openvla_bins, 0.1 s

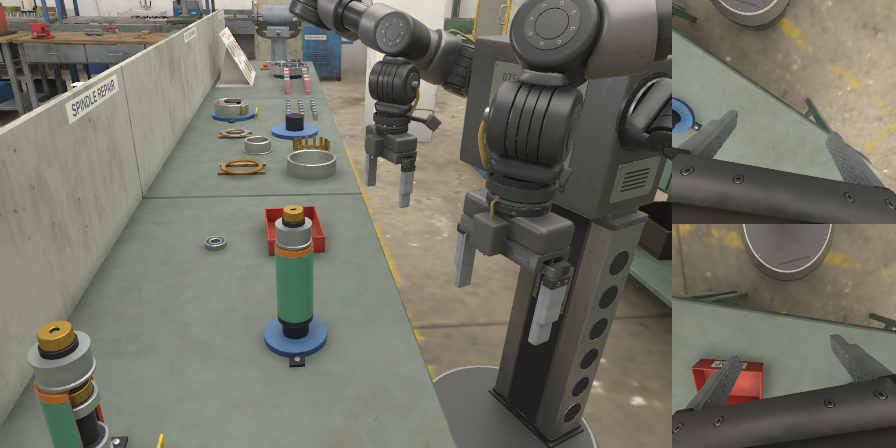R 101 -67 993, -2 90 44, 47 39 -79, 110. L 185 89 573, -2 90 44, 47 39 -79, 110. Base. Camera 1353, 2 -90 -44

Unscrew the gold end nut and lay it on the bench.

128 128 128 128 128 128 255 128 128 128 128 128 128 255 140 128 136
